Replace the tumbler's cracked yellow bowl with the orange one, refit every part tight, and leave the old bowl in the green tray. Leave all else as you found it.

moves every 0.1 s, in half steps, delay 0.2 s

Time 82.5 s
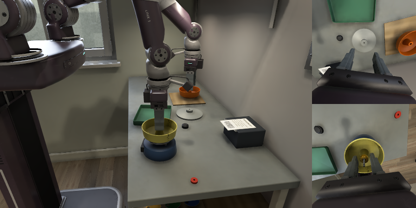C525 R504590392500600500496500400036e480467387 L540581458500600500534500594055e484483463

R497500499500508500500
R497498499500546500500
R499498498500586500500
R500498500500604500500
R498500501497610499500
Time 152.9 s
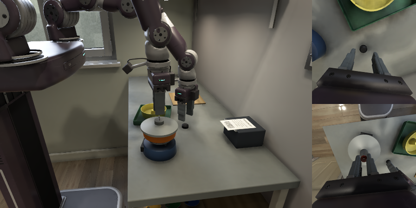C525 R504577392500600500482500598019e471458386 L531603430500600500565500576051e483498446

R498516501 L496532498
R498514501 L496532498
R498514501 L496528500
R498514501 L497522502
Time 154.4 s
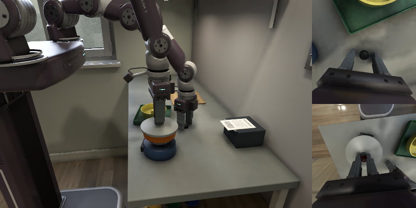C525 R504584392500600500482500598019e474463386 L531613429500600500565500576051e484508445

hold
R497500499500500500524 L498498501500500500460
R497498499 L498498501500500500460
L500498500500500500461
R498496501
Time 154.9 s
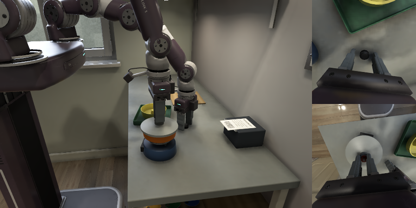C525 R504584392500600500482500598027e474463386 L531613429500600500565500576039e484508445

hold
hold
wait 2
R498478501500510500500 L496478500500492500500
R496458498500520500500 L497456499500482500500
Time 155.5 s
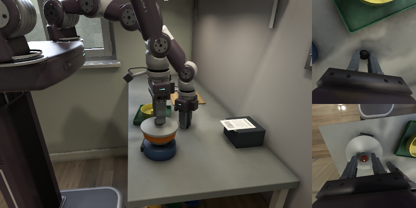C525 R504583392500600500482500598043e474463386 L531613429500600500565500576027e484508445

R492448484500526500500 L495434496500474500500
R489448464499530498500 L492418491500468500500
R483464433500530500500 L484408479500466500500
R474480405500530500500 L478406469500466500500
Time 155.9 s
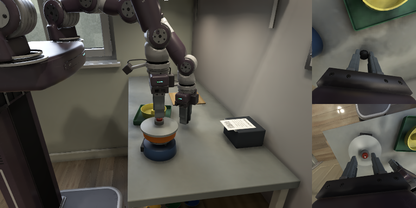C525 R503575390500600500498500600043e469455383 L531603428500600500552500585027e483496445

R471488393500528500500 L471412459501466502500
R471490393498528501500 L463424450501466502500
R469490394498528501500 L459440443500466500500
R471490393498528501500 L452454436498464501500
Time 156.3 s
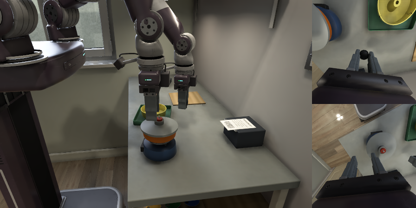C525 R499571372501600501518499598043e466452373 L526585422501600500532500595027e478482442

R470490395498526501500 L447474429498464501500
R472490401496526500500 L444488424498466501500
R479492420496520500500 L443496423498466501500
R486494445498514501500 L445500426498468501500
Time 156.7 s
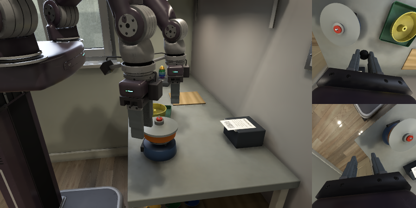C525 R492568346500600501540499592043e460450356 L514576406501600500502500600027e469473432

R492496472 L456502443498474501500
L469502460498482501500
R498498501497500499500 L483500480
L493498497500498500500
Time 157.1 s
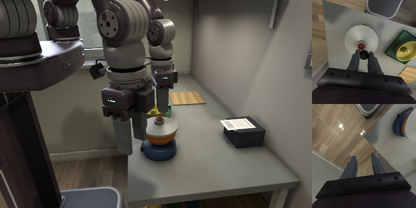C525 R490568335500600501548499588043e458450352 L504576392500600500480500598027e464473425

hold
L498498501
hold
hold
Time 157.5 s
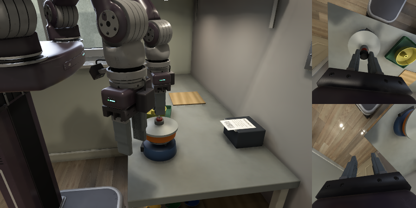C525 R490568335500600500548500588043e458450352 L503576390500600500478500598027e464473424

hold
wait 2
L498498504
hold
hold
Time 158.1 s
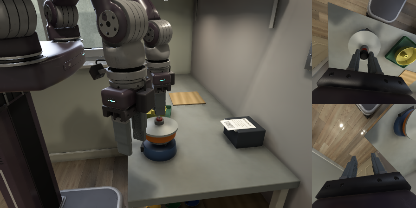C525 R490568335500600500548500588043e458450352 L503576390500600500478500598027e464473424

hold
L498506504
L498512504
L498514504
L498514504
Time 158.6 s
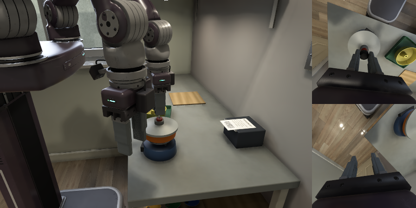C525 R490568335500600500548500588043e458450352 L503577391500600500478499598027e464474424

L499512503
L498510501
L498506501
hold
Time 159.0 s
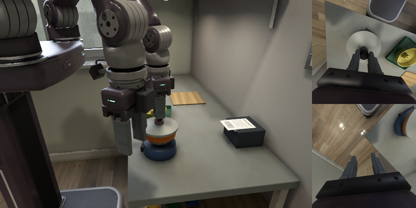C525 R490568335500600500548500588043e458450352 L503580391500600500478500598027e465476424

hold
L498504504499544498500
L498504504500590500500
L498504504500608500500
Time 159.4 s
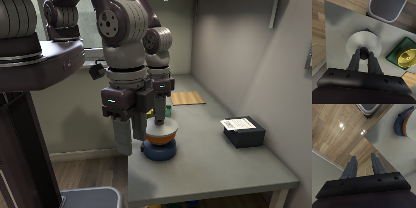C525 R490568335500600500548500588043e458450352 L503580391500600500482500598027e465476424

L498504504500608500500
L498504501500608500500
L498504501500608500500
L498504501500608500500
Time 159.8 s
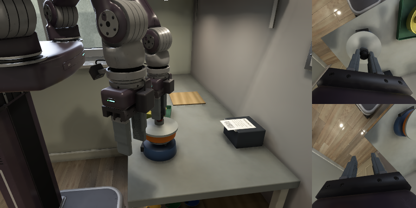C525 R490568335500600500548500588043e459450352 L503580391500600500566500575027e465476424

L497504502500608500500
L497504502502608499500
L497504502502610499500
L497504502502610499500
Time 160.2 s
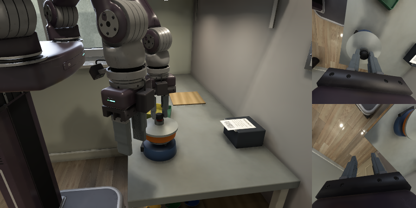C525 R490568335500600500548500588043e459450352 L503580391500600500599500514027e465476424

L497504502502608499500
L497504502502608499500
L497504502502608499500
L497504502502608499500
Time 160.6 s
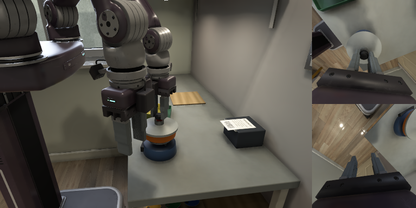C525 R490568335500600500548500588043e458450352 L503580391500600499570500429027e465476424

L497504502502610499500
L497504502502608499500
L497502502502604499500
L497502502502580499500
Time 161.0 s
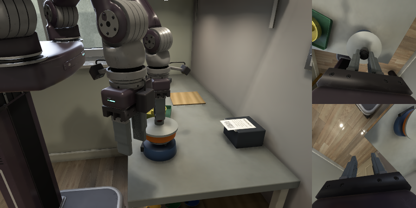C525 R490568335500600500548500588043e458450352 L503580391500600500496500400027e465476424

L497500502502554499500
L497500502502528499500
hold
hold
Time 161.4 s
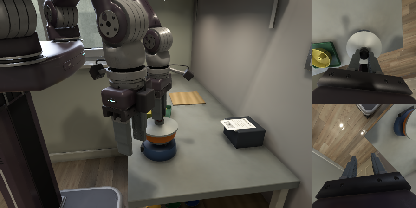C525 R490568335500600500548500588043e458450352 L503580391500600500455500411027e465476424

L497500502502500499513
hold
hold
hold
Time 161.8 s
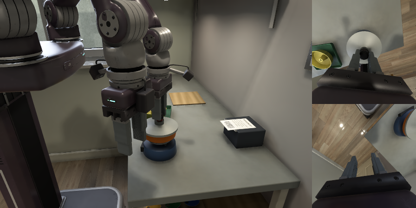C525 R490568335500600500548500588043e458450352 L503581391499600500454500411039e465476424

L499498503499494498500
L499498503499454498500
L498498501500412500500
L498498501500394500500
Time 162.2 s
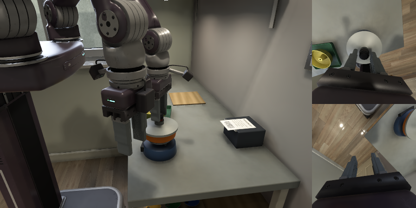C525 R490568335500600500548500588043e458450352 L503581391500600500460500408040e465476424

L498498501499392498500
L497498502499392498500
L497498502500390500500
L498498501500390500500
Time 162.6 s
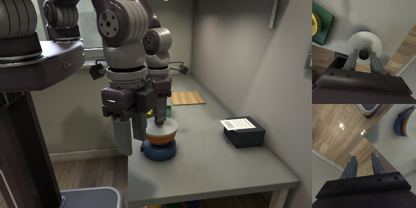C525 R490568335500600500548500588043e458450352 L503581391500600500547500412040e465476424

L498498501500390500500
L498498501499392498500
L498498501499392498500
L497498502500390500500
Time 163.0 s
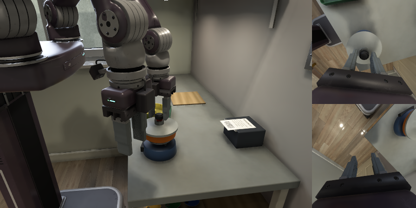C525 R490568335500600500548500588043e458450352 L503581391500600500597500475040e465477424

L497498502498390501500
L498498501499390498500
L498498501499392498500
L497498502500392500500
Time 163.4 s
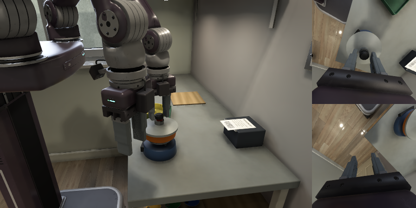C525 R490568335500600500548500588043e458450352 L503581391500600500588500547040e465477424

L497498502498390501500
L498498501499392498500
L499498503499392498500
L498498501499392498500
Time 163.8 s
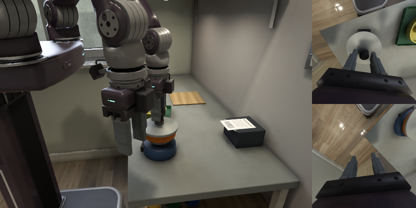C525 R490568335500600500548500588043e458450352 L503581391500600500525500597040e465477424

L497498502498390501500
L497498502498392501500
L498498501499390498500
L498498501499390498500
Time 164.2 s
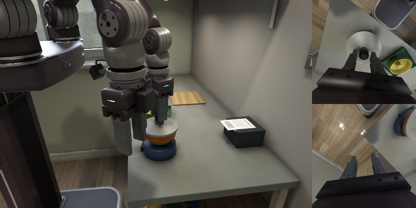C525 R490568335500600500548500588043e458450352 L503581391500600500445500584040e464476424

L497498502500390500500
L497498502500390500500
L498498501499392498500
L498498501499392498500
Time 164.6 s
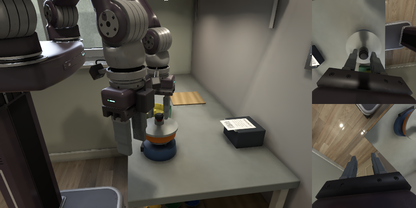C525 R490568335500600500548500588043e458450352 L503581391500600500401500515040e464477424

L498498501499400498500
L498498501500436500500
L498498501500478500500
hold
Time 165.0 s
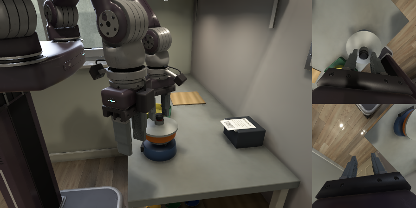C525 R490568335500600500548500588043e458450352 L503581391500600500418500443040e464476424

L498498504500502500461
hold
L498498501
hold
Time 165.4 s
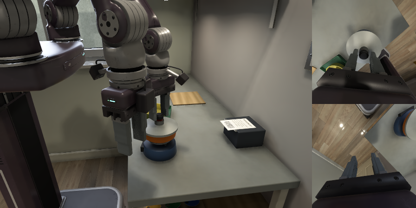C525 R490568335500600500548500588043e458450352 L503581391500600500420500440027e464477424

L497498499500508500500
L497498499500546500500
L497500499500588500500
L497500499500606500500
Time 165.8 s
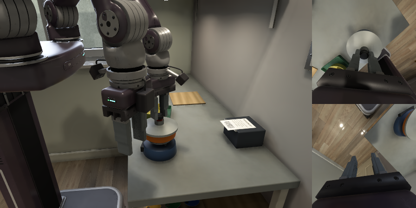C525 R490568335500600500548500588043e458450352 L503581391500600500412500452027e464477424

L497500499500610500500
L496502500500610500500
L496502500500612500500
L496504500500610500500
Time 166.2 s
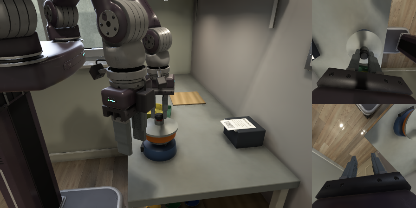C525 R490568335500600500548500588043e458450352 L503581391500600500402500521027e464477424

L496504500500610500500
L496504500500612500500
L496504500503610501500
L496504500503610501500
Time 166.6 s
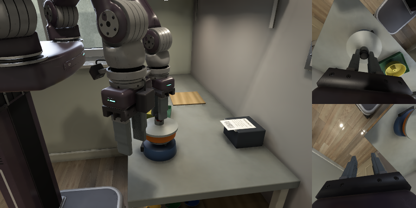C525 R490568335500600500548500588043e458450352 L503581391500600500460501592027e465477424

L496504500503610501500
L496504500503610501500
L495504503503610501500
L495504503503612501500
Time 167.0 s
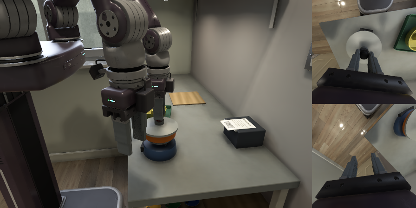C525 R490568335500600500548500588043e458450352 L503581391500600499540501592027e465477424

L495504503502612499500
L497504502502610499500
L497504502502610499500
L497504502502610499500
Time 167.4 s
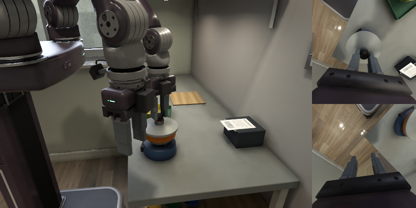C525 R490568335500600500548500588043e458450352 L503581391500600499595501531027e465477424

L497504502503610498500
L497504502502612499500
L497502502502610499500
L497502502501610497500
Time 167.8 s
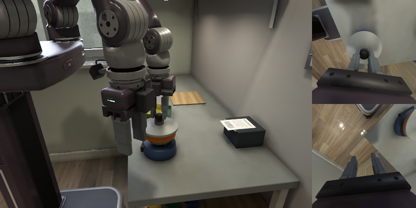C525 R490568335500600500548500588043e458450352 L503581391499600500587501451027e465477424

L497500502500612500500
L497500502500612500500
L498500501500610500500
L498498501500610500500
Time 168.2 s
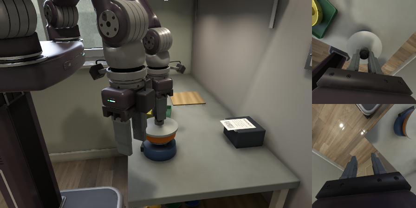C525 R490568335500600500548500588043e458450352 L503581391500600500522500402027e465477424

L498498501500602500500
L498498501500562500500
L498498501500522500500
hold
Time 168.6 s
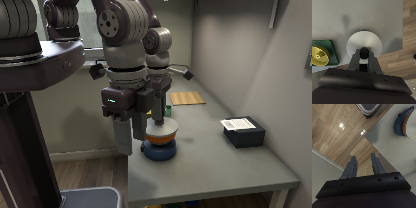C525 R490568335500600500548500588043e458450352 L503581391500600500457500410027e465477424

hold
L498498501500500500513
hold
hold
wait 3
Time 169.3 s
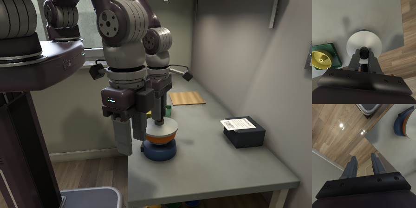C525 R490568335500600500548500588043e458450352 L503581391500600500453500412027e465477424

L497498502500492500500
L497498502500454500500
L497498502499412498500
L498498501499394498500
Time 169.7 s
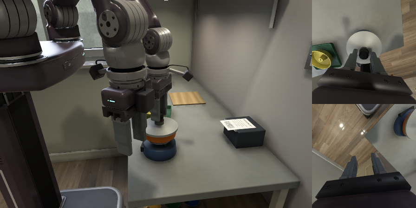C525 R490568335500600500548500588043e458450352 L503581391500600500456500410040e465477424

L498498501500392500500
L498498501500390500500
L498498501500390500500
L497498502500392500500
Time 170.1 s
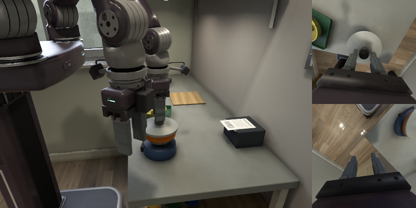C525 R490568335500600500548500588043e458450352 L503581391500600500527500404040e464477424

L498498504500390500500
L499498503499390498500
L498498501499390498500
L498498501500390500500
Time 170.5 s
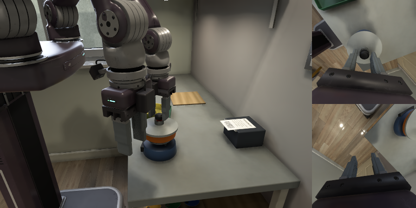C525 R490568335500600500548500588043e458450352 L503581391500600500594500465040e464476424

L498498501500390500500
L498498501500392500500
L497498502499392498500
L497498502499390498500
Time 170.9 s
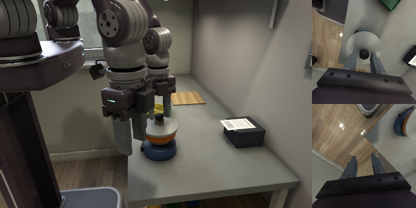C525 R490568335500600500548500588043e458450352 L503581391500600500589500546040e464477424

L498498501497392499500
L498498501497392499500
L498498501500390500500
L498498501500392500500
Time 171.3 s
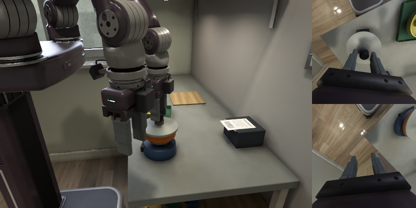C525 R490568335500600500548500588043e458450352 L503581391500600500535500594040e464477424

L498498501499392498500
L498498504499390498500
L497498502497390499500
L498498501497392499500
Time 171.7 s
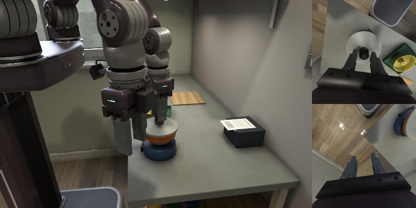C525 R490568335500600500548500588043e458450352 L503581391500600500445500584040e464477424

L498498501500392500500
Re500502500 L498498501500392500500e504498495
L498498501499392498500
L498500504499392498500
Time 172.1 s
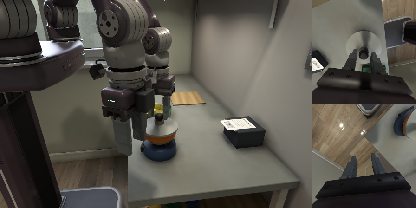C525 R490568335500600500548500588043e458450352 L503581391500600500403500526040e464477424

L498498504500398500500
L498498501500436500500
hold
L498498501499496498500
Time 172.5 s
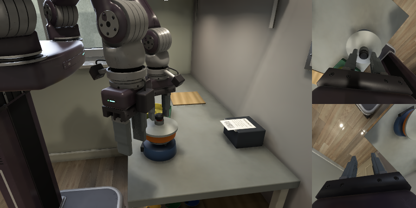C525 R490568335500600500548500588043e458450352 L503581391500600500414500448040e465476424

L498498501500500500460
hold
hold
hold
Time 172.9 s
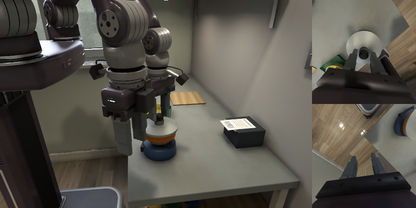C525 R490568335500600500548500588043e458450352 L503581391500600500420500440040e465476423

L497498502499508498500
L497498502500546500500
L497500502500588500500
L497500502500606500500
